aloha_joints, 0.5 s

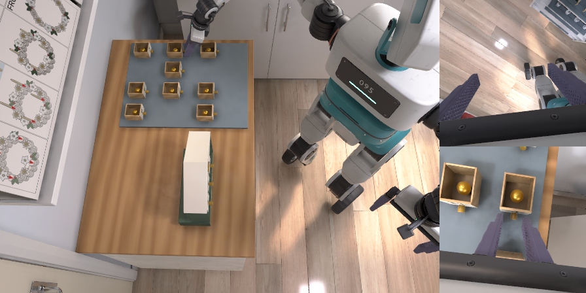R joints 92 111 -107 101 -108 57 -141, 314 -670 883, 28 -25 -93, -67 -74 0, 36. L joints -16 129 39 104 131 -95 35, 377 315 1184, 0 0 -100, 0 -100 0, 128. Torso joints 384. Base. Camera 801 175 2126, -23 -31 -92, -76 65 -3
[-0.288, 2.259, 0.676, 1.812, 2.280, -1.660, 0.611, 1.00, 1.604, 1.932, -1.865, 1.758, -1.878, 0.998, -2.468, 0.28, 0.384, 0.000, 0.000, 0.000]

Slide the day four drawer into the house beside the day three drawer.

[-0.288, 2.259, 0.677, 1.810, 2.281, -1.662, 0.611, 1.00, 1.629, 1.920, -1.902, 1.740, -1.885, 0.986, -2.469, 0.00, 0.384, 0.000, 0.000, 0.000]
